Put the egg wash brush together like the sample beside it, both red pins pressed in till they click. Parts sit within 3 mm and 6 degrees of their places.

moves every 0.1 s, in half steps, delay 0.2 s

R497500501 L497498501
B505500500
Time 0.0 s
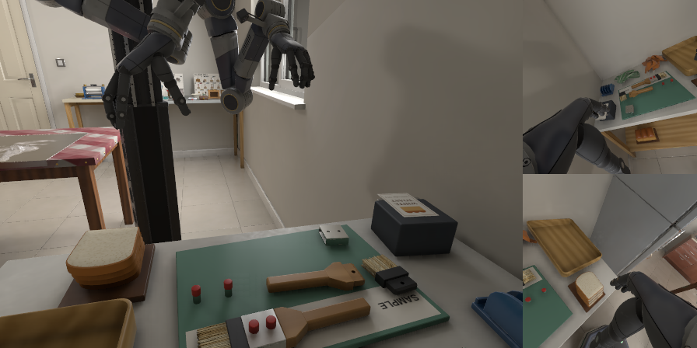C521 R448518378515599496419510442096t515488623i521606624m504606625r487607622l472604602e433483468 L510508445495598482447513584096t515512623i521394624m504394625r487393622l472396602e472524512

B516500500
B529500500
B538500500
B541500500
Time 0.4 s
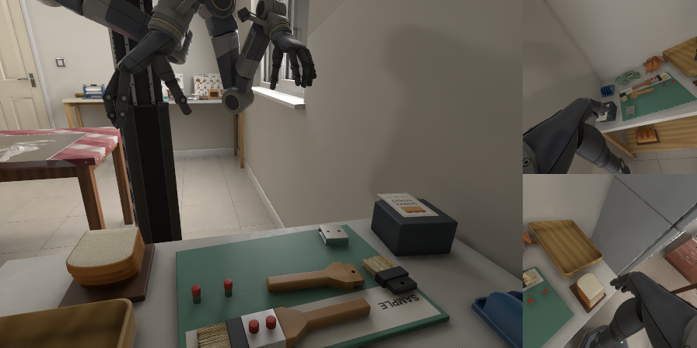C521 R450518374515599496419510442096t515488623i521606624m504606625r487607622l472604602e436483462 L512508441496598482447513584096t515512623i521394624m504394625r487393622l472396602e476524507

R501502494 B536500500
B525500500
hold
hold
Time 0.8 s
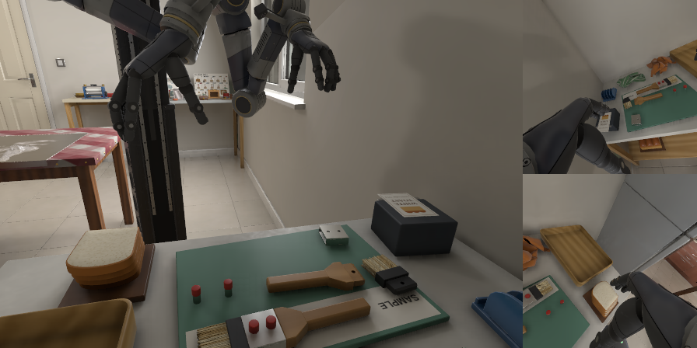C521 R461519358514599497419510443096t515488623i521606624m504606625r487607622l472604602e445483449 L523509425495598483447512584096t515512623i521394624m504394625r487393622l472396602e485524494

hold
hold
hold
hold
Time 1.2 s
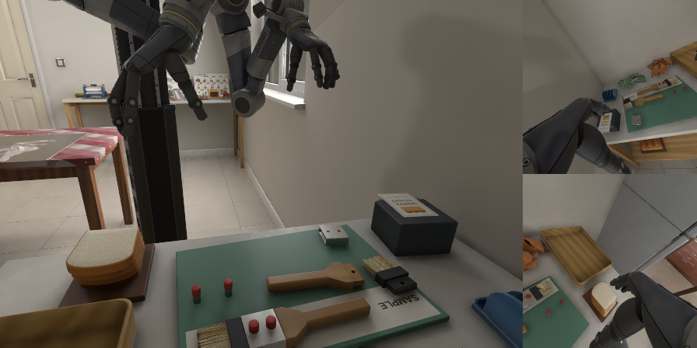C521 R458518362515599496419510442096t515488623i521606624m504606625r487607622l472604602e444483450 L521507428496598482447513584096t515512623i521394624m504394625r487393622l472396602e484524494

hold
hold
hold
hold
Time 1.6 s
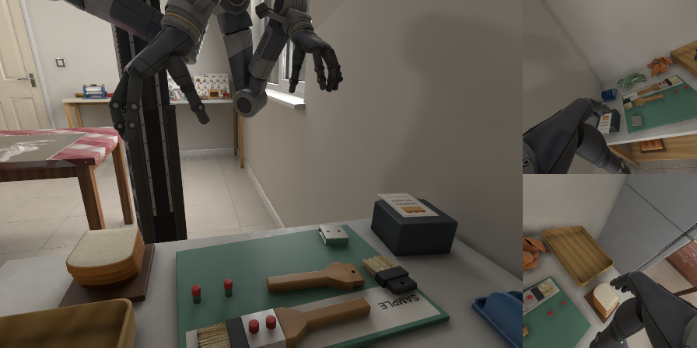C521 R460519359514599496419510442096t515488623i521606624m504606625r487607622l472604602e445483449 L522508426495598482447512584096t515512623i521394624m504394625r487393622l472396602e485524494

R497500501 L497500501
R499508497e502506497 L499508497e502506501
R499520497e501520498 L499520497e503520502
R497532501e501534498 L497532501e502534501
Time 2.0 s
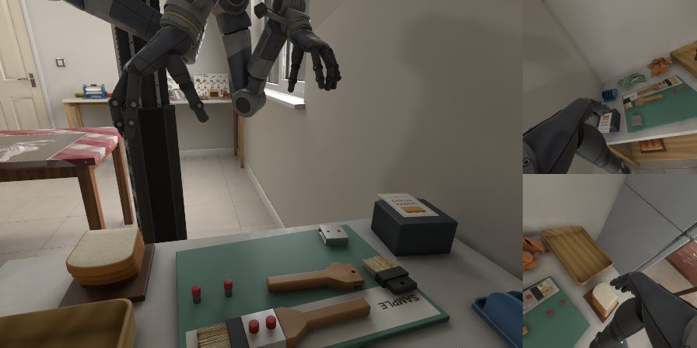C521 R459519360515599496419510442096t515488623i521606624m504606625r487607622l472604602e445483449 L522509427495598482447513584096t515512623i521394624m504394625r487393622l472396602e484524494

R496542502e500542500 L496542502e491542495
R496550502e498546499 L496548502e480546491
R497548501e498544499 L495548501e483544493
R496540500e501540498 L496542500e498542499
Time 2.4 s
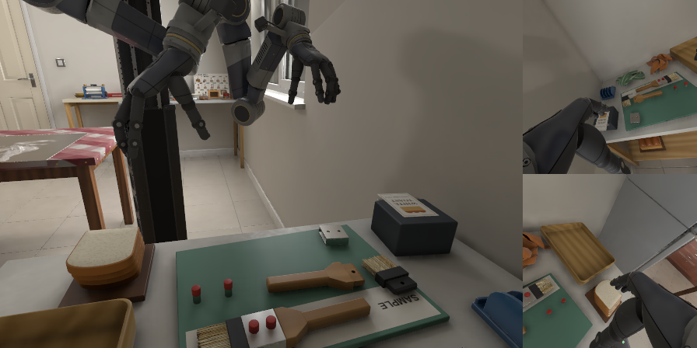C521 R460529360515599496419510442096t515488623i521606624m504606625r487607622l472604602e444492449 L522518427495598482447513584096t515512623i521394624m504394625r487393622l472396602e482533492

R497538501e501540498 L497538501e508540502
R497540501e501542498 L499540502e503540502
R497538501e501540498 L497538501e503540502
R497538501e501540498 L496538500e503540502
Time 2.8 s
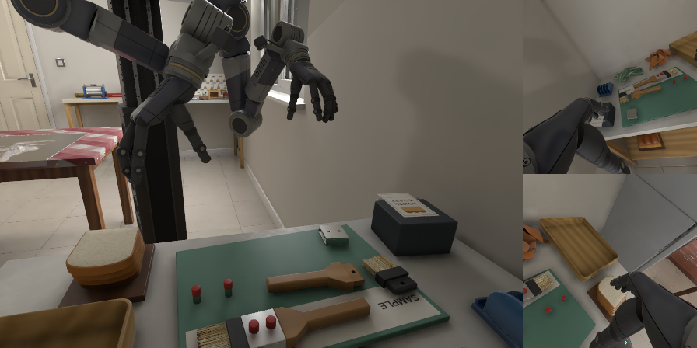C521 R460538360515599496419510442096t515488623i521606624m504606625r487607622l472604602e444502449 L522528426495598482447513584096t515512623i521394624m504394625r487393622l472396602e481543492

R497540501e501540498 L496538502e502540501
R497540501e501540498 L497538501e502540501
R497536501e501538498 L497536501e508538502
R497526501e505534499 L497526501e528534512
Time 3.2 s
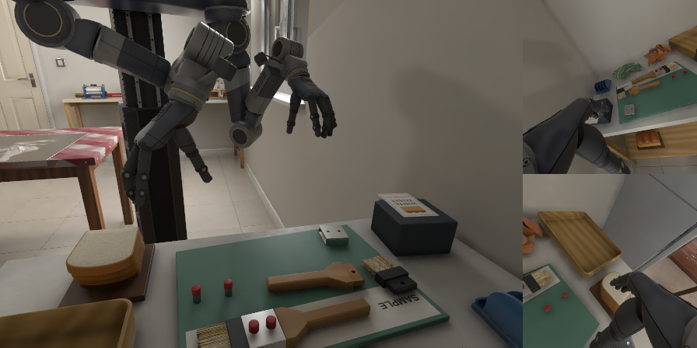C521 R459547360515599496419510442096t515488623i521606624m504606625r487607622l472604602e444511449 L522537426495598482447513584096t515512623i521394624m504394625r487393622l472396602e481552492

R497512501 L497512501e524518510
hold
hold
hold
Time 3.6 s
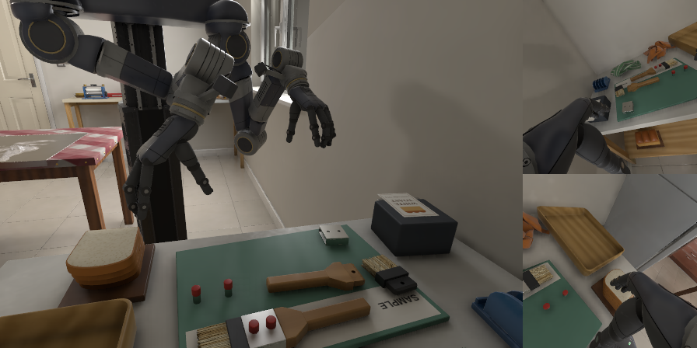C521 R460551360515599496419510442096t515488623i521606624m504606625r487607622l472604602e445515449 L522541427495598482447513584096t515512623i521394624m504394625r487393622l472396602e485556494

hold
hold
Lm500503500
Li498500500m500520498r500513502l500503502
Li496500500m500547483r501546492l502524507
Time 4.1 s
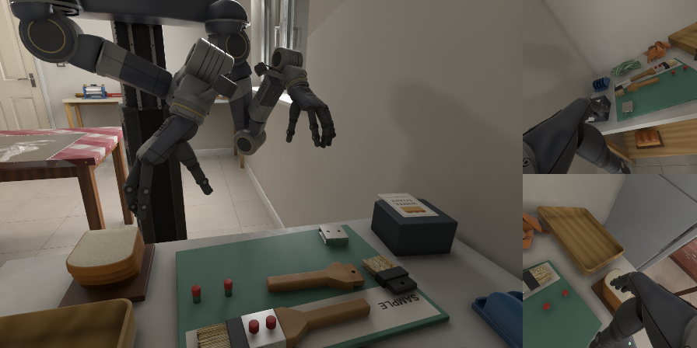C521 R460551360515599496419510442096t515488623i521606624m504606625r487607622l472604602e445515449 L522541426495598482447513584096t515512623i521394624m504394625r487393622l472396602e485556494

Li495500500m502556459r502562468l506556494
Lm502541454r502551450l507562465
Li498500500m502517466r501521456l504540454
R497498501 Lr501505477l502511463
